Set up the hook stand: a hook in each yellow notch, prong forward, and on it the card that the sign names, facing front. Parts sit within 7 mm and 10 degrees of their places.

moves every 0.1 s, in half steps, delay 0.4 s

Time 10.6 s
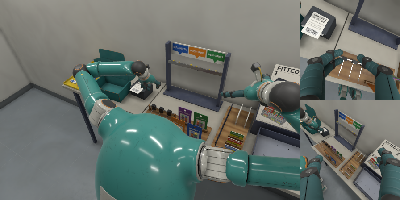C542 R573620392498555584595476518126t500425646i512574647m488574647e618641317 L491695493525587542596485475033t500526646i512475647m488475647e402651475

hold
hold
hold
hold
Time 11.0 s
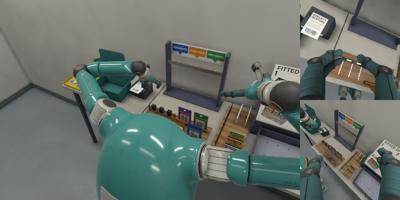C542 R572619391498555584595475518126t500425646i512574647m488574647e618641317 L490695493525587542596484475033t500526646i512475647m488475647e401651475

E510501
E536503
E568505
E593506
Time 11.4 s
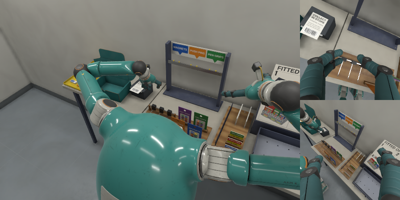C542 R572619391498555584595475518126t500425646i512574647m488574647e618641317 L490695493525587542596485475033t500526646i512475647m488475647e401651475

E600507
E585506
E554504
hold
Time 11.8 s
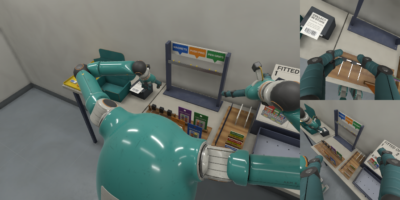C542 R572620391498555584595475518126t500425646i512574647m488574647e618641317 L490695493525587542596485475033t500526646i512475647m488475647e401651475

hold
hold
hold
hold
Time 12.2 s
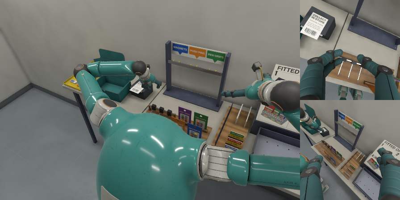C542 R572620391498555584595475518126t500425646i512574647m488574647e618641317 L490695493525587542596485475033t500526646i512475647m488475647e401651475

hold
L498522494
L496548489
L492570484
L491580482
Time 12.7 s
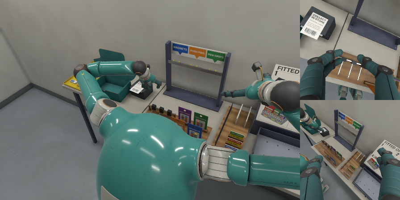C542 R572620391498555584595475518126t500425646i512574647m488574647e618641317 L490695493525587542596485475033t500526646i512475647m488475647e401651475

L494580485500502500500
L499570492
L499558496
L499546498
